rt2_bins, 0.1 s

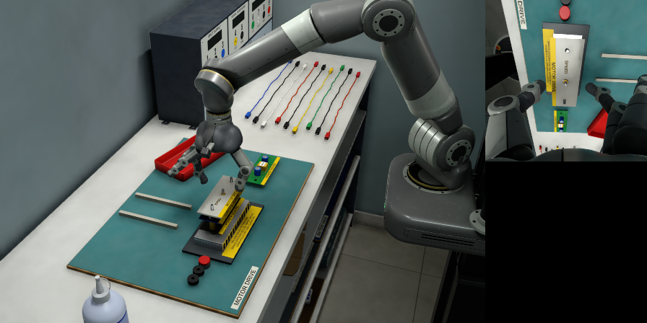R 575 123 175, 0 0 -100, 100 -10 0, 75, tips 0 -50 176, 30 125 157, 0 48 178, -30 125 157. Base. Camera 207 1214 992, 23 -80 -55, -96 -27 -1

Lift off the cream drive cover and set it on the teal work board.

0 128 128 128 128 128 128 128 128 128 128 128 128 128 128 128 128 128 128 128 128 128 128
